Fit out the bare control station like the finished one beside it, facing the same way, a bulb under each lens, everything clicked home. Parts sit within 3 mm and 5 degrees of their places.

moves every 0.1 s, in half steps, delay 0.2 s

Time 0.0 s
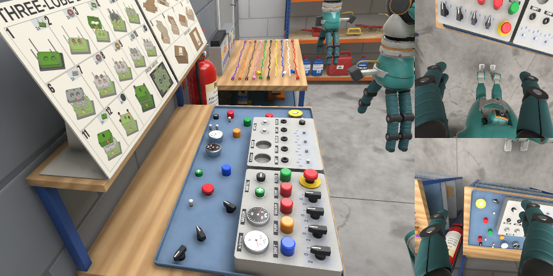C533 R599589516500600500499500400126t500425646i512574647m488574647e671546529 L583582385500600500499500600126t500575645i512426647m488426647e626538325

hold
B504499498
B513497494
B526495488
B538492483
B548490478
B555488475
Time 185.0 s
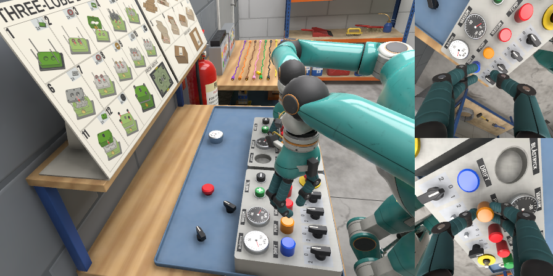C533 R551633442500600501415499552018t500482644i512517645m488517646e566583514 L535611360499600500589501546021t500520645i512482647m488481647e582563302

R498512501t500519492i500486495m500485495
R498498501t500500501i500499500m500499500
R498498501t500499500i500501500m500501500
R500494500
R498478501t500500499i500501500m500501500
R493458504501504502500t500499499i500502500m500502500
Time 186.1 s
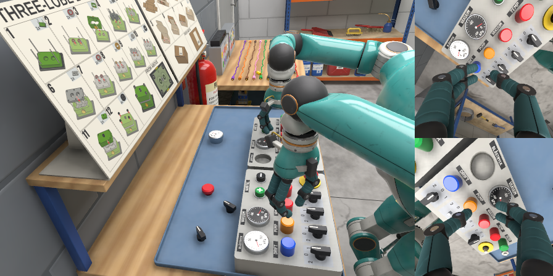C533 R543623448500600502430499571049t500466645i512532646m488532646e567577516 L534611359499600500589501546021t500520645i512482647m488481647e582563302

R401538573499594503500
R401544573499594503500
R403548575499592503500
R401546573499590503500
R406540568499584503500
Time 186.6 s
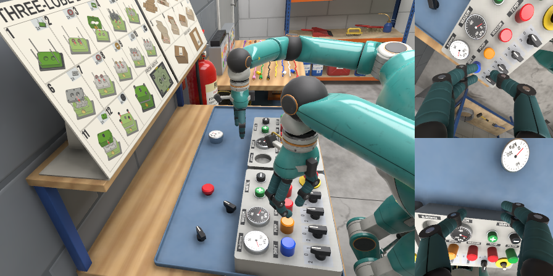C533 R516632469501600501511499599061t500460645i512539647m488539646e569581520 L534611359499600500589501546021t500520645i512482647m488481647e582563302

R426528551502564503500
R452516533502540503500
R476506514501520502500
hold
R499502498
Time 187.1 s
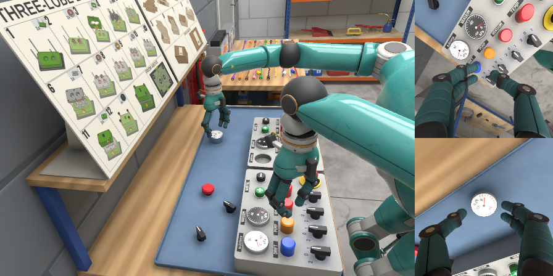C533 R496639484500600501565500576061t500460645i512539647m488539646e565585513 L534611359499600500589501546021t500520645i512482647m488481647e582563302

hold
hold
hold
R500510500
R500520500
R502524499
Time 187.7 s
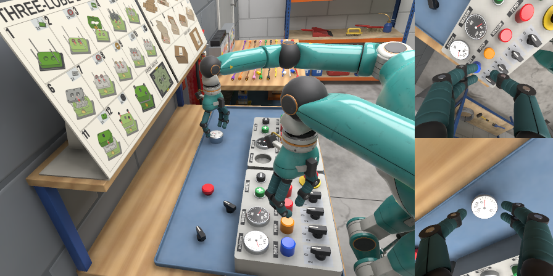C533 R496640484500600501566500575061t500460645i512539647m488539646e565585512 L534611360499600500589501546021t500520645i512482647m488481647e582563302

R500520500t500504500i500496500m500496500
R500512500498500501500t500505500i500495500m500495500
R500506500t500505500
Rt500505500i500495500m500495500
R500502500t500505500i500495500m500495500
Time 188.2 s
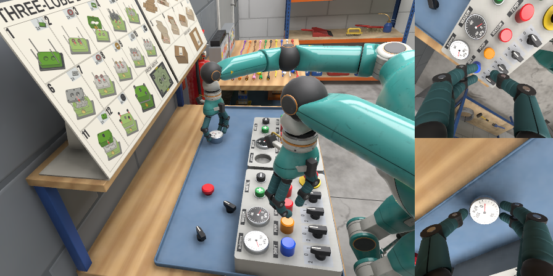C533 R496645484499600500566500575055t500463645i512535647m488535646e565588513 L534611359499600500589501546021t500520645i512482647m488481647e582563302

Rt500501500i500499500m500495500
Rt500504499i500496499m500497499
Rt500510498i500493498m500494499
Rt500515497i500489498m500491498
Ri500490498
Rt500514497i500489498m500490498
R502498499500496500500m500489498
R507488491500484500500
R514472480500466500500
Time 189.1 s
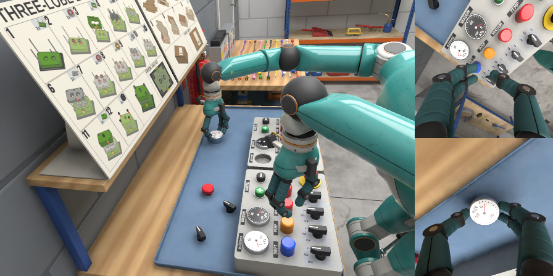C533 R496645484499600500566500575049t500467645i512533646m488533646e565588513 L534611359499600500589501546021t500520645i512482647m488481647e582563302

R527448460500440500500
R541430443500416500500
R548422436500406500500
R552422431502402499500
R553424429502400499500
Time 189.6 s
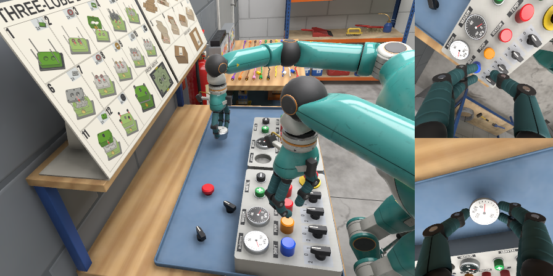C533 R502635475499600500526500596049t500467645i512533646m488532646e566583514 L534611360499600500589501546021t500520645i512482647m488481647e582563302

R552432427499400498500
R553452429499402498500e496474477
R551476430500402500500e496482477
R551504430502402499500
R550522428499402498500
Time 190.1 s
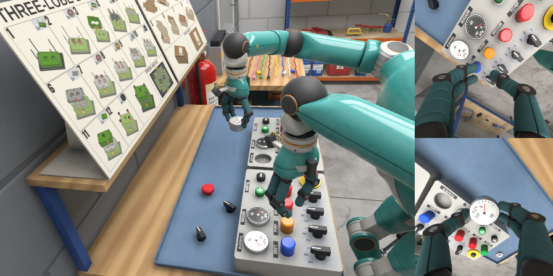C533 R516616456499600500437499578049t500467645i512533646m488532646e566574510 L534611360499600500589501546021t500520645i512482647m488481647e582563302

R549546434499402498500
R544550441499408498500
R533542457499430498500
R519528473500456500500
R509518488500478500500
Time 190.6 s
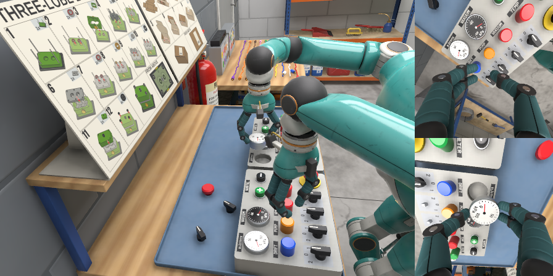C533 R530624437500600500400500497049t500467645i512533646m488532646e563578503 L534611359499600500589501546021t500520645i512482647m488481647e582563302

R502514496
R498510501
R498506501
R500502500
hold
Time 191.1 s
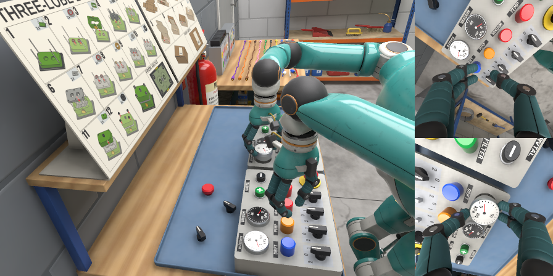C533 R532629433500600500403500475049t500467645i512533646m488532646e562581501 L534611360499600500589501546021t500520645i512482647m488481647e582563302

hold
R500502500
R500506500
R500512500
R500518500
R500520500
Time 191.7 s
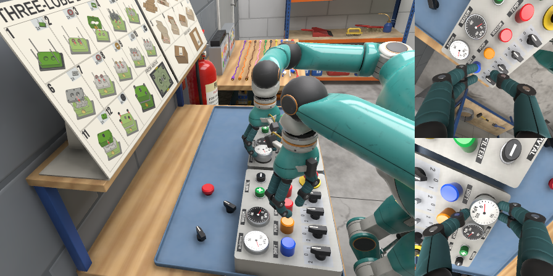C533 R532630433500600500403500476049t500467645i512533646m488532646e562582501 L534611360499600500589501546021t500520645i512482647m488481647e582563302

R501520502
R499518503
R499512505
hold
R499510505502502499500
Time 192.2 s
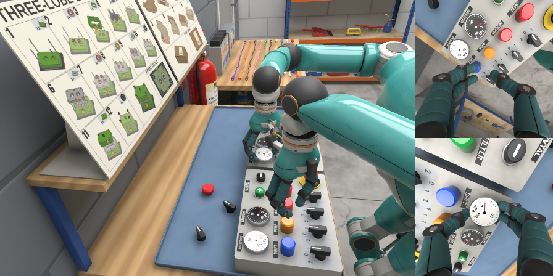C533 R533633432499600500403499475048t500467645i512533647m488532646e562584501 L535611359499600500589501546021t500520645i512482647m488481647e582563302

hold
R499508505
R500500504496500498500
R500492504491498496500
R499488505485500495500
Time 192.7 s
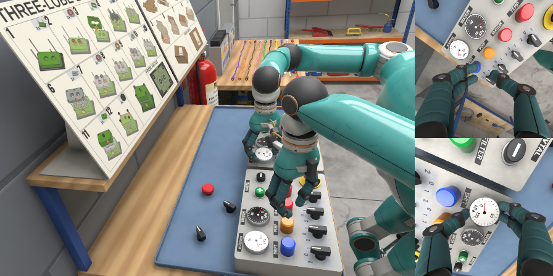C533 R533633432500600500403500476048t500467645i512533647m488532646e562584501 L535611359499600500589501546021t500520645i512482647m488481647e582563302

R500484504481500492500
R499486505480500491500
R499490505483500491500
R498494504488500496500
hold
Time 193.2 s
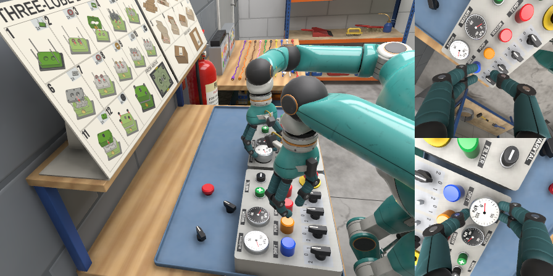C533 R532630434506599485403502475048t500467645i512533647m488532646e563586507 L534611360499600500589501546021t500520645i512482647m488481647e582563302

hold
hold
R502500499504500502500
R501502497506500506500
R499502498506500506500
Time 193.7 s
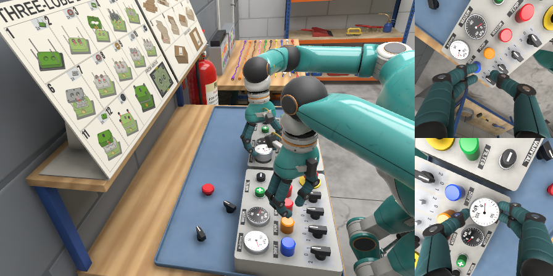C533 R532630434507598481403502475048t500467645i512533647m488532646e564587509 L534611359499600500589501546021t500520645i512482647m488481647e582563302

R499502498
R500504500501500502500
R500506500
R501508502
R500508500
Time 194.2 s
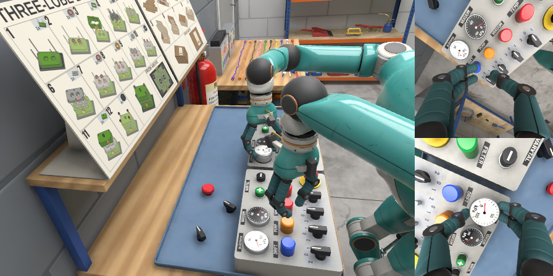C533 R532630433504599485403500475048t500467645i512533647m488532646e563586508 L534611359499600500589501546021t500520645i512482647m488481647e582563302

R500510500
R500512500
R502512499
R500506500
R500504500
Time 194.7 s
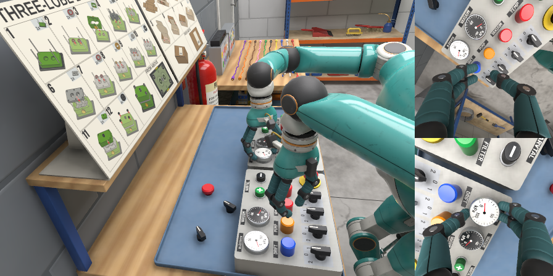C533 R532633434504599485403500475048t500467645i512533646m488532646e564588508 L534611360499600500589501546021t500520645i512482647m488481647e582563302

hold
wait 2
Rt500507499i500494499m500495499
R502500499t500501500i500499500m500499500
Rt500499500i500502500m500502500
R502498499t500497500i500503500m500503500
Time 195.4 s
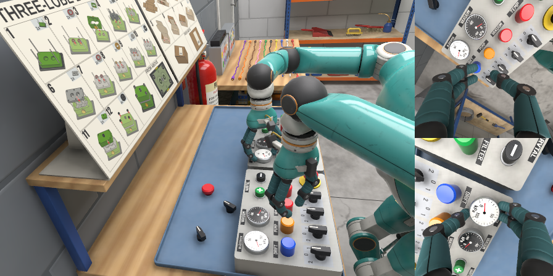C533 R532634433504599485403500475049t500467645i512533647m488532646e564588508 L534611360499600500589501546021t500520645i512482647m488481647e582563302

R500486500t500496500i500504500m500504500
R496474498502500499500t500494500i500505500m500505500
R485478495505500501500i500503500
R476488491511500503500t500497500
R469496491514500503500m500501500
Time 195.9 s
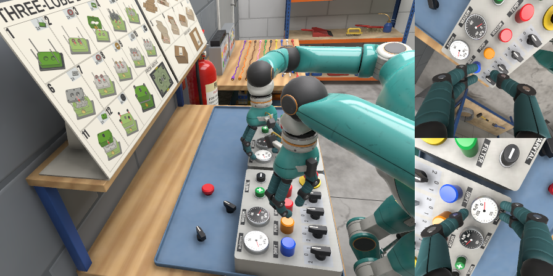C533 R532631433504599485403500475057t500463645i512537647m488537646e563587508 L534611360499600500589501546021t500520645i512482647m488481647e582563302

R466498490515500505500
R471500490514500503500
R478500490511500503500
R488504496
R496508500
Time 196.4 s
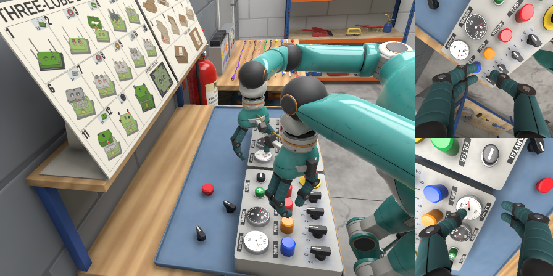C533 R524630431501600497403500475062t500460645i512539647m488539646e561582497 L534611359499600500589501546021t500520645i512482647m488481647e582563302

R498512501
R500516500
R501518497
R502522499
R502528499
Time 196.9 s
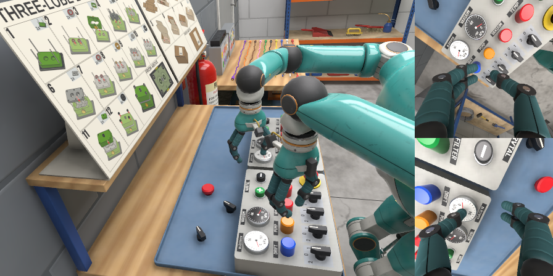C533 R522632431500600499403500475062t500460645i512539647m488539646e561582494 L534611360499600500589501546021t500520645i512482647m488481647e582563302

R499530498
R499530498
Rt500499502
hold
Rt500498503
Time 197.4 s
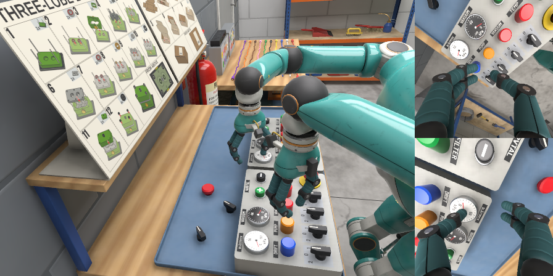C533 R522632431502600500403502475061t500461644i512539647m488539646e561583493 L535611360499600500589501546021t500520645i512482647m488481647e582563302

R499524498
R499508498
R499492498t500503501i500496500m500496500
R501480497497506507500t500505500i500495500m500495500
R499476498497518507500t500505499i500495500
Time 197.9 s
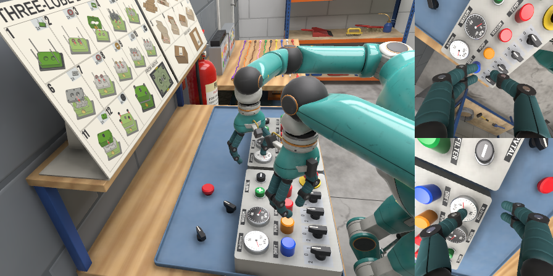C533 R522632431503600500403503475061t500461646i512539647m488539646e561583493 L534611360499600500589501546021t500520645i512482647m488481647e582563302

R497484495496544505500t500506499i500495500m500495500
R494494490495570503500t500505500i500495500m500495501
R491500485495588503500t500504500m500495500
R490500480492596502500t500503500m500498500
R489500474491600501500t500501500i500498500m500498500
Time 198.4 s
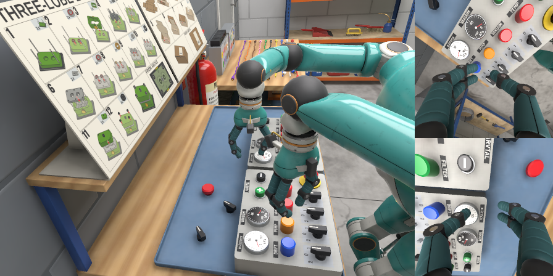C533 R521628429498600497401499515047t500468646i512532647m488532647e561581494 L534611360499600500589501546021t500520645i512482647m488481647e582563302

R484500470490600499500
R482500466487600498500
R481500465486600497500
R481500465486600497500
R482502462485600495500
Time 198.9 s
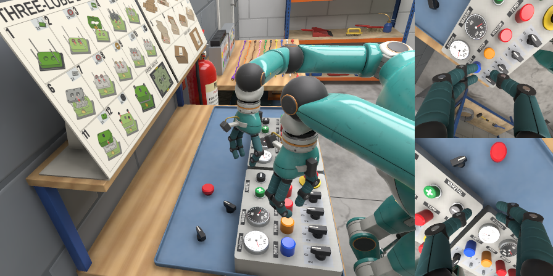C533 R517628421493599491455505589043t500470646i512530647m488530647e560581489 L534611359499600500589501546021t500520645i512482647m488481647e582563302

R483502464484600493500
R481500465484600493500
R481500465483598491500
R480500463482598490500
R481500465481598488500
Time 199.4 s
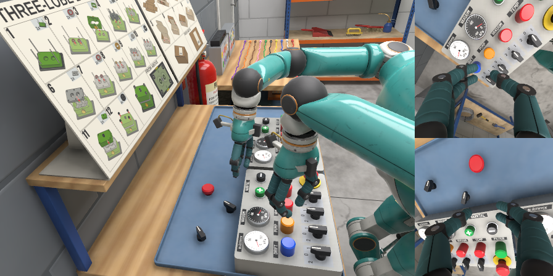C533 R512628411488598486546518587043t500470646i512530647m488529647e560581481 L534611360499600500589501546021t500520645i512482647m488481647e582563302

R483500464479598489500
R482502466478598487500
R484500470477598486500
R487500475477596486500
R489504478476594484500
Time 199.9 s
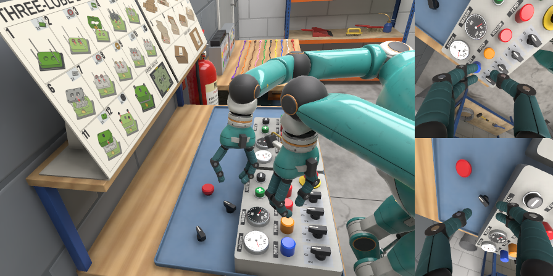C533 R506628401483597480598519510043t500470646i512530647m488529647e561582472 L534611360499600500589501546021t500520645i512482647m488481647e582563302

R492518484479584485500
R494532490481570488500
R497538495488544491500
R499534498495520496500
R500522500
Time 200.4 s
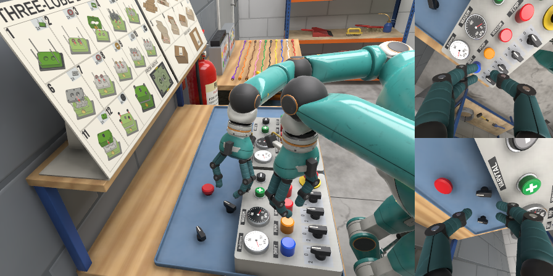C533 R504633396479595476578502437043t500470646i512530647m488529647e562585469 L534611359499600500589501546021t500520645i512482647m488481647e582563302

hold
R503504501500500500500
Ri500504501
hold
R502506499i500505501
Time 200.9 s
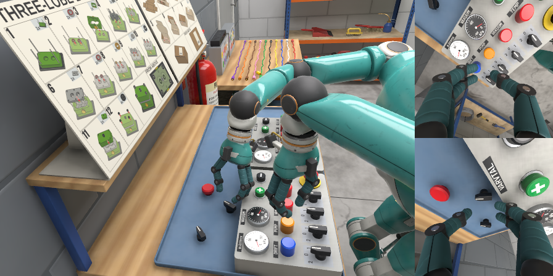C533 R504636396478594475574499433041t500470646i512526646m488529647e561587470 L534611359499600500589501546021t500520645i512482647m488481647e582563302

R503524501i500506501
R503542501
R505554501502496499500i500509502
R509562499t500504500i500503503m500496500
R509564499t500505500i500501503m500495500
R497502499500500500500t500502500i500505503m500499500
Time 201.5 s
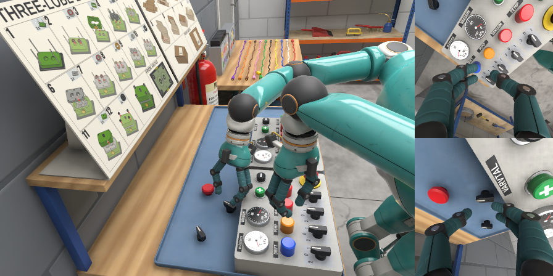C533 R503638396479594473574498433038t500470646i512521644m488529647e561589470 L535611360499600500589501546021t500520645i512482647m488481647e582563302

R496502500501500502500t500499500i500512504
Ri500514503
Rt500498500i500509501
Ri500509501
R503504498i500509500
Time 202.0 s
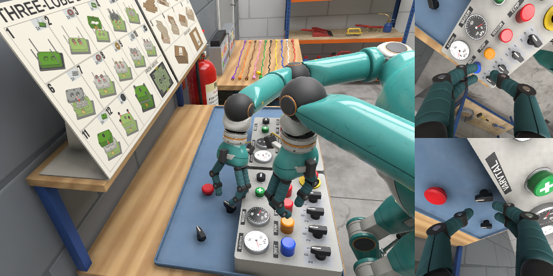C533 R502638396481594471573494432036t500472646i512523647m488527647e561590470 L534611360499600500589500546021t500520645i512482647m488481647e582563302

R502502499i500510501
R501500497i500510501
Rt500498500i500511501m500502500
R501494497i500511501
R497486499i500511500 L494502501
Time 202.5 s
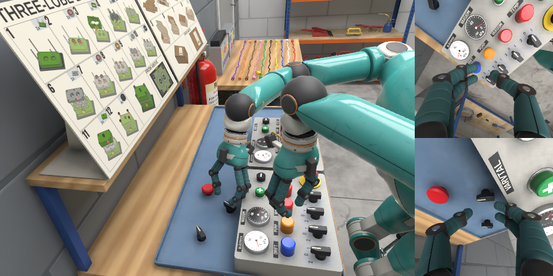C533 R502638396480594471574495432039t500471646i512526646m488528647e561589470 L534611360499600500589501546021t500520645i512482647m488481647e582563302

R497472499i500509500 L475500505
R497466507t500497500i500505500m500504500 L448504515
R504476523i500498500 L414520524
R518488545502500499500t500497500i500496500 L390542531
R531488579 L382564533e420514562
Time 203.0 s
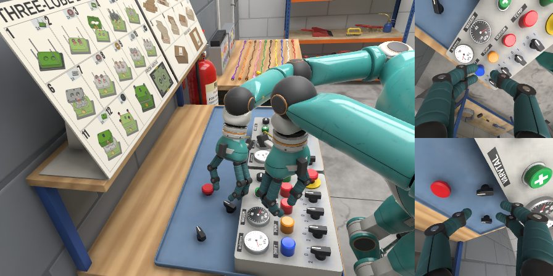C533 R501633396480594472574496433048t500469646i512537647m488530647e561586470 L529612361500600500589500546021t500520645i512482647m488481647e577563305

R543482600503500498500 L381580531e420524569
R550476610504500495500 L381586531e421532578
R550474610504500495500i500499500 L389582529
R550468610504500495500 L416564523
R550464610506500494500 L448544515
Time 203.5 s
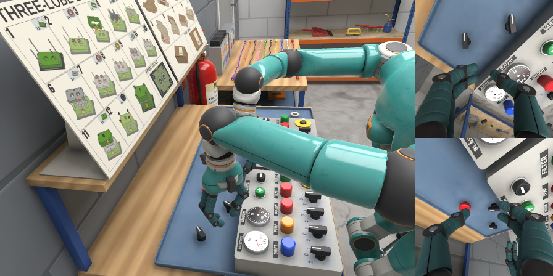C533 R511628418481595474574496432050t500466646i512534647m488533647e561585496 L497629370501600500589499546021t500520645i512482647m488481647e555568323

R549462608509500495500 L475520505
R550464607509500492500
R550466607509500492500
R550468610509500492500
R548472611509500492500
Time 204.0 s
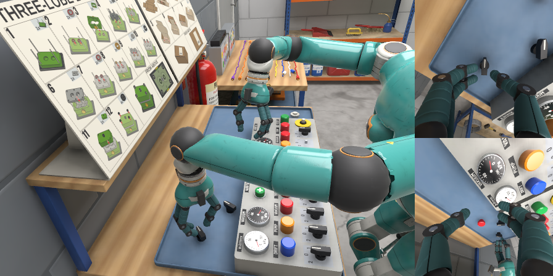C533 R525619448484597479573497432050t500466646i512533647m488533647e570581523 L484639374500600500589500546021t500520645i512482647m488481647e547574334

R547476609509500492500
R549482608509498492500
R549488608510500494500
R549496608510500494500
R548498607508500493500
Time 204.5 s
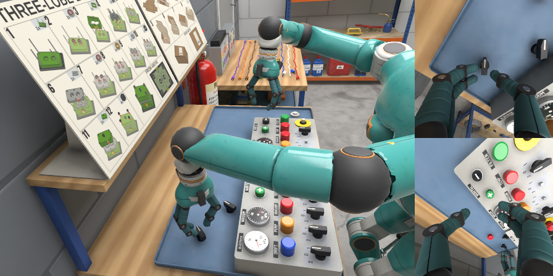C533 R539612478490599487573499432050t500466646i512533647m488533647e587577543 L484639374500600500589500546021t500520645i512482647m488481647e548574333

R548498607508500493500
R549498608509500495500e590480542
R549500608509500495500e593478535
R549500608506500494500e593478526
R549500608506500494500
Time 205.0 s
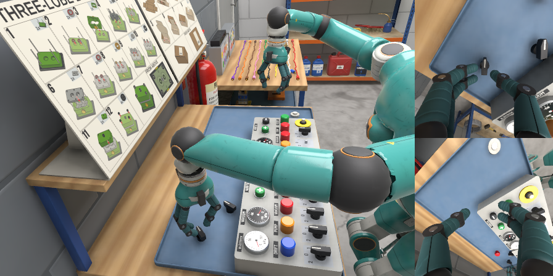C533 R553611508495600495573500432050t500466646i512533647m488533647e610573558 L484639374500600500589500546021t500520645i512482647m488481647e548574333

R548500607
R547500605503500498500
R544500597503500498500
R534498573503500498500
R521498546
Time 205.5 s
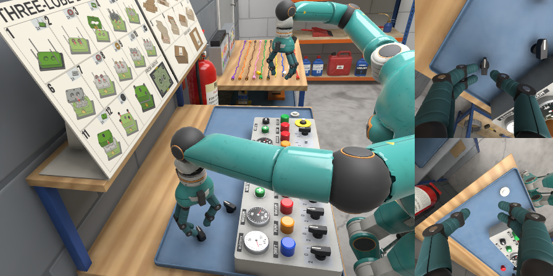C533 R566611538499600499573501432050t500466646i512533647m488533647e637567563 L484639374500600500589500546021t500520645i512482647m488481647e548574333

R508500521
hold
hold
R500500500 L501514502
L501526502
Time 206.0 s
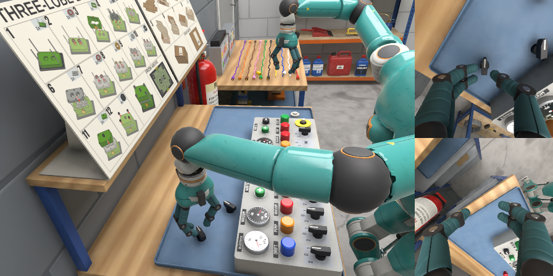C533 R572611550499600501573501432050t500466646i512533647m488533647e645564562 L484639374500600500589500546021t500520645i512482647m488481647e548574333

L500530500
L498524501t500496500i500504500m500504500
L501516502t500495500i500505500m500505500
L501510502m500505500
L500504500t500495500i500505500m500505500
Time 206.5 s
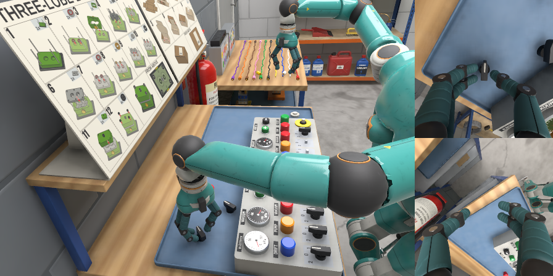C533 R572611550499600501573501432050t500466646i512533647m488533647e645564562 L484645374500600500589500546020t500519645i512482647m488482647e547577334

Lt500495500i500505500m500505500
Lt500501500i500505500m500505500
Lt500498499i500502499m500502499
Lt500494497i500504498m500504498
Lt500489495i500505497m500505497
Lt500490496
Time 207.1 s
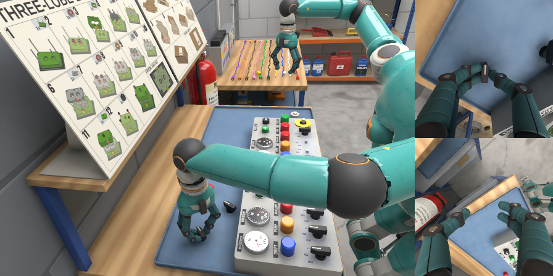C533 R572611550499600501573501432050t500466646i512533647m488533647e645564562 L484646374500600500589500546010t500516646i512488647m488488647e547577334

Li500506498m500506498
L500496500
L506480506
L515460514500498500500
L538432536500494500500
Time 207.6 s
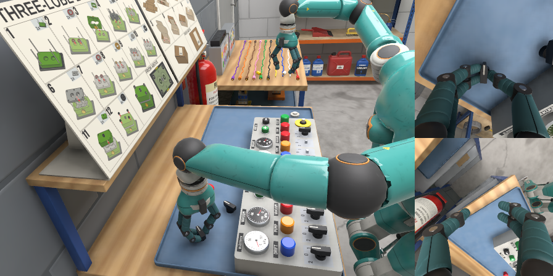C533 R572611550499600501573501432050t500466646i512533647m488533647e645564562 L485645374500600500589500546008t500513645i512487647m488488647e547577334

L561412559500490500500
L577412570500484500500e513448499
L583426576499480498500
L585454580499474498500
L585484580499470498500
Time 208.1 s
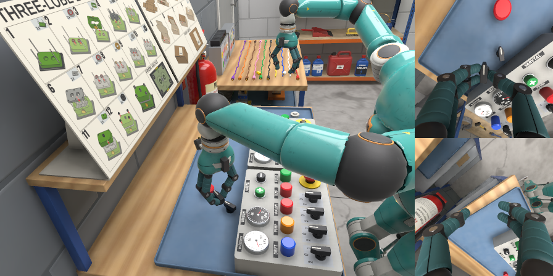C533 R572611550499600501573501432050t500466646i512533647m488533647e645564562 L500625388499600500584501555008t500513645i512487647m488488647e550567332

L585496580502468499500
L586500581502464499500e492480530
L585500580500462500500e489476544
L585500580500464500500e487478552
L585500580500464500500e487480559
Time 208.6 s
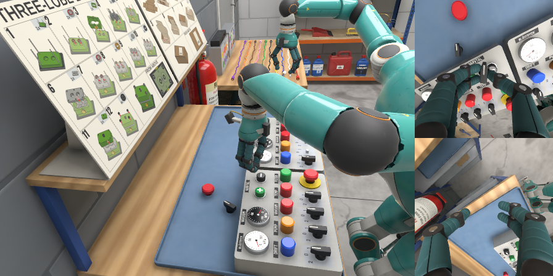C533 R572611550500600501573501432050t500466646i512533647m488533647e645564562 L524621410499600499564501577008t500513645i512487647m488488647e549561338

L584500578500464500500e487480568
L584500578502466499500e491478571
L585500580502468499500e494476580
L585500580500474500500e498478585
L582500579500480500500e503480591
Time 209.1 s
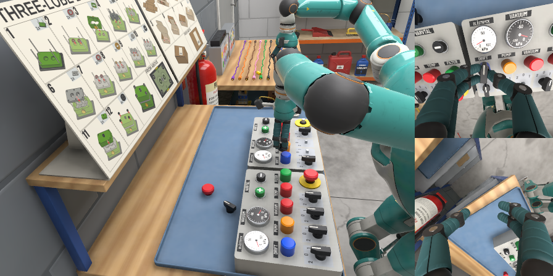C533 R572611550499600501573501432050t500466646i512533647m488533647e645564562 L547621431499600499536501593008t500513645i512487647m488488647e546554355

L575508571500484500500t500492498i500507497m500507497e506486585
L563514558502488499500e509492574
L540522536502494499500e504500546
L516528516e498510524
L505524504e495512508
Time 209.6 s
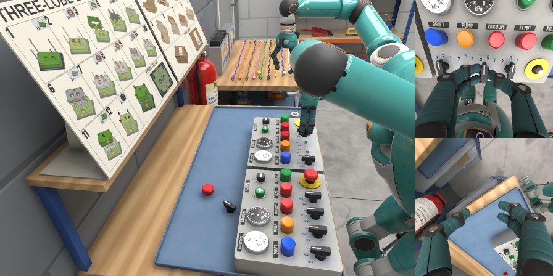C533 R572611550499600501573501432050t500466646i512533647m488533647e645564562 L568623450499600498520502598008t500514646i512488646m488488646e547550379

L500514500e497508502
Le497506499
hold
L499500498
hold
